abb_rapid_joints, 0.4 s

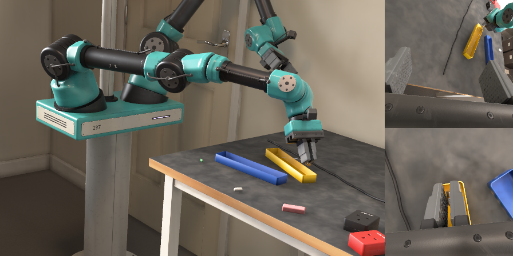R joints -16 87 13 134 -61 51, 910 29 69, 54 -24 -81, -42 -91 -1, 8. L joints 26 13 128 126 32 40, 534 340 224, 88 -20 -42, 0 -91 42, 94. Camera 1926 -1364 616, -70 65 -28, 66 74 7
T_ROB_R: MoveAbsJ [-15.6,86.6,13.1,133.6,-60.6,50.9], vmax, fine, tool0;
T_ROB_R: g_MoveTo 8.0;
T_ROB_L: MoveAbsJ [26.3,13.3,128.0,126.4,32.0,39.8], vmax, fine, tool0;
T_ROB_L: g_MoveTo 94.0;

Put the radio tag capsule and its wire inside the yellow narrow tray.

T_ROB_R: MoveAbsJ [-14.9,88.5,13.4,132.8,-58.5,52.1], vmax, fine, tool0;
T_ROB_R: g_MoveTo 5.7;
